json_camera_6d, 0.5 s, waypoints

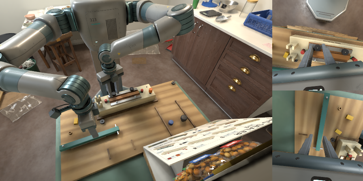R -183 173 597, 0 68 73, -36 -69 63, 40. L -129 15 789, 0 68 73, 77 -46 43, 35. Base. Camera 688, 0 -68 -73
{"right": {"position": [-0.183, 0.173, 0.597], "rotation": [-0.933, 0.262, -0.247, -0.360, -0.685, 0.633], "gripper": 0.040}, "left": {"position": [-0.129, 0.015, 0.789], "rotation": [-0.634, -0.566, 0.526, 0.773, -0.463, 0.434], "gripper": 0.035}, "base": [0.000, 0.000, 0.000]}

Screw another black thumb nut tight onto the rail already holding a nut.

{"right": {"position": [-0.183, 0.173, 0.598], "rotation": [-0.933, 0.260, -0.247, -0.359, -0.685, 0.634], "gripper": 0.040}, "left": {"position": [-0.129, 0.014, 0.789], "rotation": [-0.621, -0.574, 0.534, 0.784, -0.455, 0.422], "gripper": 0.000}, "base": [0.000, 0.000, -0.001]}
